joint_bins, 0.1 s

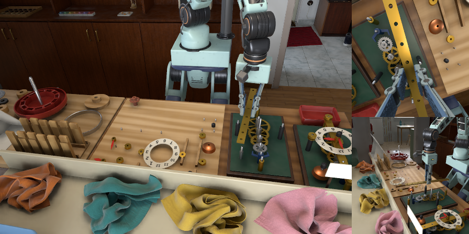R joints -39 34 -15 91 11 57 28, 497 246 142, -2 0 -100, -14 -99 0, 21. Torso joints 313. Base. Camera 1243 196 681, -77 -20 -61, -21 98 -6

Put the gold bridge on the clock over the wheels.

127 133 131 121 126 129 124 21 128 128 128 128
